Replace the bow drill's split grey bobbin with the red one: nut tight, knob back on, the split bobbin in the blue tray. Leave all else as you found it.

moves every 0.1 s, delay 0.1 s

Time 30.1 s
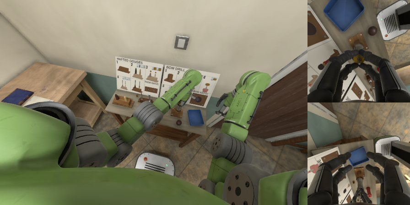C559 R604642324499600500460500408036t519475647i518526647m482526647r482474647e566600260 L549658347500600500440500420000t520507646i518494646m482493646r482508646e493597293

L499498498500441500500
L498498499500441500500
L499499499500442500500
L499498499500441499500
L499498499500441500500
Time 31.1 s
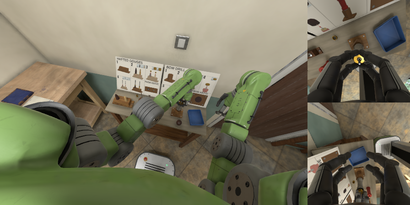C559 R604642324499600500460500408036t519475647i518526647m482526647r482474647e566600260 L550658347500600500580500440000t520507646i518494646m482493646r482508646e493590294

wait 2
Lt499494497i500511495m500511495r500489495
L499499499t499500499i500503498m500503498r500496498
Lt499507501i500494500m500495500r500505500
Lt499509501i500491500m500492500r500507500
Lt499509501i500490500m500492500r500508500
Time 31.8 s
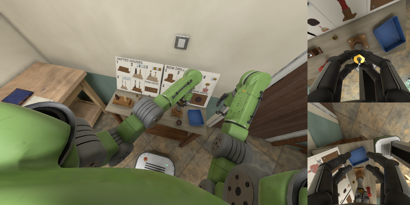C559 R604642324499600500460500408036t519475647i518526647m482526647r482474647e566600260 L550658347500600500580500440003t519510646i518491646m482491646r482510646e494590294

Li500492501m500493501
L498499499t500501500m500497500r500503500
Li500500501m500500501r500500501
L498499499501513500500t500499500i500502500m500501500r500499500
L499500499501535500500
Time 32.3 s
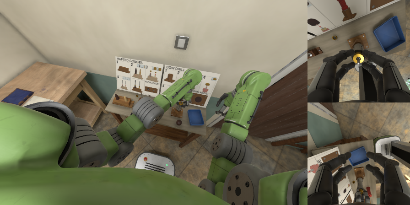C559 R604642324499600500460500408036t519475647i518526647m482526647r482474647e566600260 L550658347500600500579500439018t519516646i518482647m482484647r482517647e493590294

L499500499500551500500
L499500499499557500500
L498499499500559499500
L498499499500559499500
L498499499500559500500
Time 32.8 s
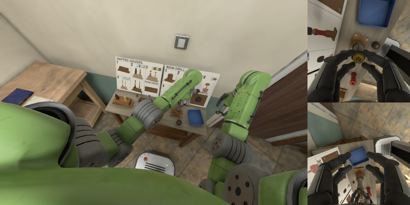C559 R604642324499600500460500408036t519475647i518526647m482526647r482474647e566600260 L549658347500600500499500400016t519516646i518484647m482484647r482516646e493594293

L499499500500558500500
L499499500500558500500
L499500499500558500500
L499500499500559500500
L499499499500559500500
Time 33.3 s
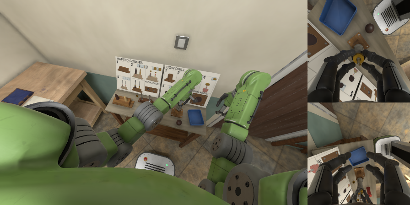C559 R604642324499600500460500408036t519475647i518526647m482526647r482474647e566600260 L550658347500600500413500451016t519516646i518484647m482484647r482516646e493598294

L498499499500558499500
L498499499500558500500
L498499499500559500500
L499499499500559500500
L499500499500558500500
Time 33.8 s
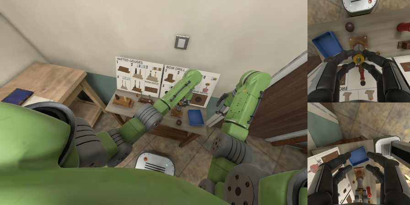C559 R604642324499600500460500408036t519475647i518526647m482526647r482474647e566600260 L550658347500600500414500551016t519516646i518484647m482484647r482516646e493603294

L499499499500558500500
L499499499500558500500
L499499500500558500500
L499499499500559500500
L499499499500558499500
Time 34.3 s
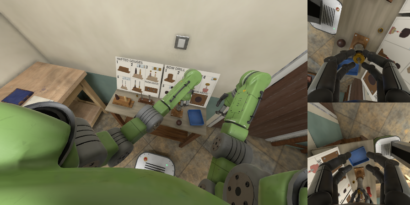C559 R604642324499600500460500408036t519475647i518526647m482526647r482474647e566600260 L550658347500600500501500600016t519516646i518484647m482484647r482516646e494607294

L498499499500559499500
L498499499500558500500
L498499499501546500500
L499500499500524500500
L499500499
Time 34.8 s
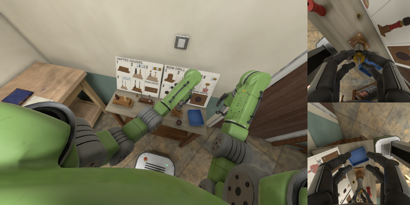C559 R604642324499600500460500408036t519475647i518526647m482526647r482474647e566600260 L549658347500600500581500559016t519516646i518484647m482484647r482516646e494610294

Le502513503
hold
Le501512502
hold
hold
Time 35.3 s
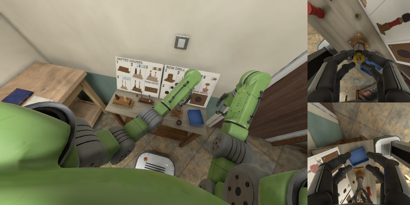C559 R604642324499600500460500408036t519475647i518526647m482526647r482474647e566600260 L550658347500600500582500558016t519516646i518484647m482484647r482516646e495612295

Le500505501
hold
hold
hold
Lt500496500i500506500m500505500r500495500
hold
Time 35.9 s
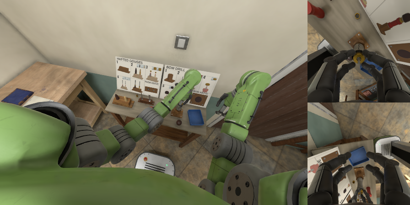C559 R604642324499600500460500408036t519475647i518526647m482526647r482474647e566600260 L550658347500600500582500558016t519516646i518484647m482484647r482515646e495613295

Lt500496500i500506500m500505500
Lt499500500i500506500m500505500r500495500
Lt500501500i500501499m500505500r500500499
Lt500497499i500505497m500504498r500496498
Lt500492497i500510495m500507496r500491496
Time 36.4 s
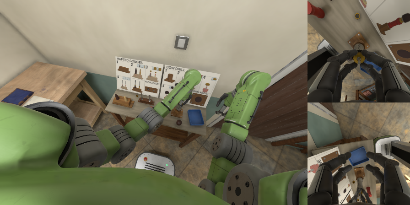C559 R604642324499600500460500408036t519475647i518526647m482526647r482474647e566600260 L550658347500600500582500558008t518514647i518489648m482490647r482511647e495613295

Lr500490496
L499498499500488500500m500507497
L498498499501466500500
L498498499501448500500i500509496r500492497
L498499499500442500500t500495498i500510496m500508497r500491497
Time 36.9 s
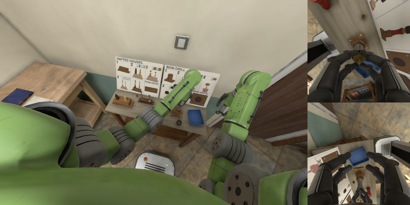C559 R604642324499600500460500408036t519475647i518526647m482526647r482474647e566600260 L549658347500600500560500580002t519510646i518492646m482492645r482509645e495612295

L499499500500441500500t500494497i500511495m500509496r500490496e499494501
L499499500500442500500t500493497i500511495m500510496r500489495
L499499499500442500500
L498499499500442500500
L498499499500441500500
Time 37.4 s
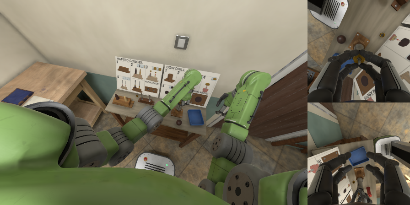C559 R604642324499600500460500408036t519475647i518526647m482526647r482474647e566600260 L550658347500600500461500592000t519508645i518493646m482493645r482508645e494609294

L498499499500441500500
L498499499500441500500e500493501
L498499499500442500500
L498499499500442500500
L498498499500442500500
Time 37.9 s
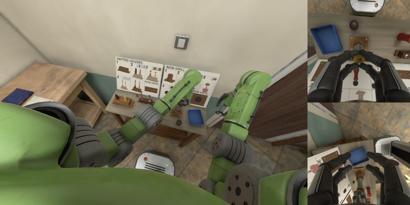C559 R604642324499600500460500408036t519475647i518526647m482526647r482474647e566600260 L550658347500600500401500512000t519508645i518493646m482493645r482508645e493605294

L498498499500441500500
L498499499500441500500
L499499499500442500500e500493501
L499498499500442500500
L499498498500441500500
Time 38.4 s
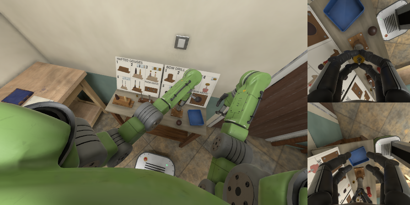C559 R604642324499600500460500408036t519475647i518526647m482526647r482474647e566600260 L549658347500600500440500420000t519508645i518493646m482493645r482508645e493600294

L499499498500441500500e500495500
L499499499500441500500
L499498499500442500500
L498498499501442500500
L499498499501441500500
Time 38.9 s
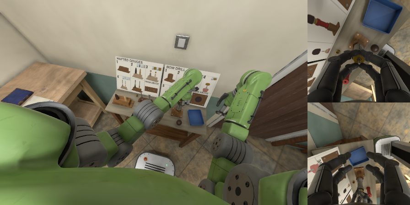C559 R604641324499600500460500408036t519475647i518526647m482526647r482474647e566600260 L550658347500600500539500408000t519508645i518493646m482493645r482508645e493595294

L499498499500454500500
L499498499500476500500
Lt499496499i500509496m500507497r500492497
Lt499498499i500507497m500505497r500494497
hold
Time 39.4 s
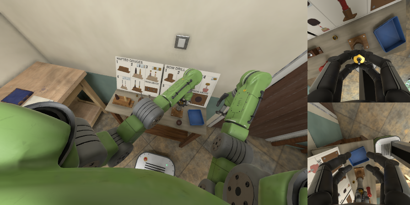C559 R604641324499600500460500408036t519475647i518526647m482526647r482474647e566600260 L550658347500600500580500440000t519509645i518493646m482493645r482509646e493592294

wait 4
Li500506497m500504498r500495498
Lt499501500i500500499m500499500r500499499
Lt499505501i500494500m500494501r500505501
Lt499506501i500492501m500492501r500507501
Lt500506501i500493501m500492501r500507501
Lt500503501i500495501m500495501
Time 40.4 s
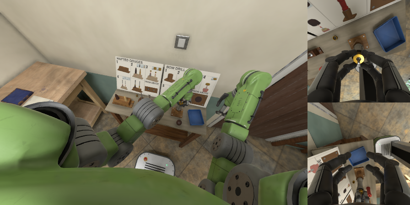C559 R604641324499600500460500408036t519475647i518526647m482526647r482474647e566600260 L550657347500600500580500440012t518514646i518487646m482487646r482514646e493592294

Re501499501 L498499499500513500500i500498500m500498500r500501500e500507501
L498499499500535500500m500501500
L499500498500551500500t500499500i500501500m500501500
L499499499500557499500
L498500499500558500500
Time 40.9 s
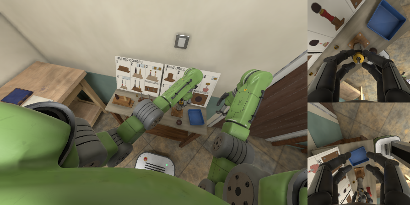C559 R604640324499600500460500408036t519475647i518526647m482526647r482474647e566599260 L550656347500600500540500408016t518516647i518484646m482484646r482516646e493594293

L498500499500559500500
L499499499500559500500
L499499499500559500500
L499499499500558500500
L499500499499558500500
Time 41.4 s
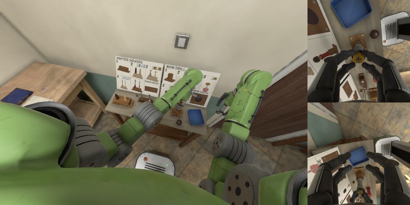C559 R604640324499600500460500408036t519475647i518526647m482526647r482474647e566599260 L550656347500600501440501420015t518515647i518485647m482484646r482516646e493598293

L498500500499558500500
L498499500500559500500
L499499499500558499500
L499499498500558500500
L499499499500558500500
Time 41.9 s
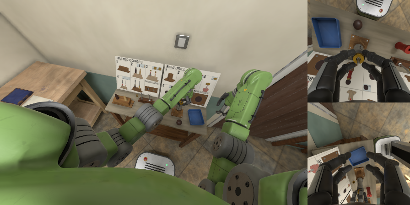C559 R604640324499600500460500408036t519475647i518526647m482526647r482474647e566599260 L550657347500600500401500512015t518515647i518485647m482484646r482516646e493602294

L499499499500559500500
L499500500500559500500
L499500499500558500500
L498499499500558500500
L498499499500559499500
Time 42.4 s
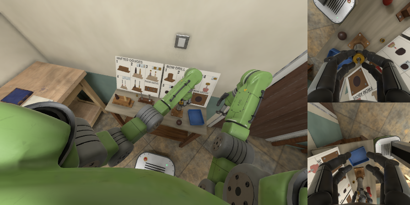C559 R604640324499600500460500408036t519475647i518526647m482526647r482474647e566599260 L550657347500600500460500592015t518515647i518485647m482484646r482516646e494606294

L498499500500559499500
L499499499500558500500
L499499499501558500500
L499499499500559500500
L499499499500546500500
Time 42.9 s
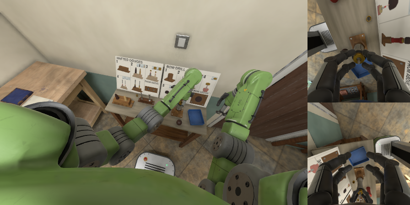C559 R604640324499600500460500408036t519475647i518526647m482526647r482474647e566599260 L550656347500600500551500586015t518515647i518485647m482484646r482516646e495610295

L498499499500523500500
hold
hold
L499499499
Lt500494500i500505500m500504500r500495500
hold
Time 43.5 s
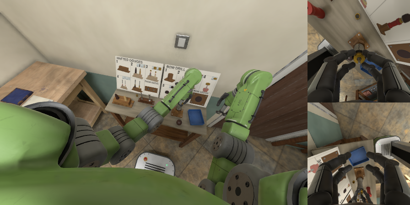C559 R604640324499600500460500408036t519475647i518526647m482526647r482474647e566599260 L549656347500600500582500558015t518515647i518485647m482484646r482516646e495611295

Lt500494500i500505500m500505500
Lt500501500i500505500m500505500r500495500
Lt500499499i500501500m500501500r500499500
Lt500494498i500506498m500505498r500494498
Lt500490496i500509495m500508496r500490495
hold
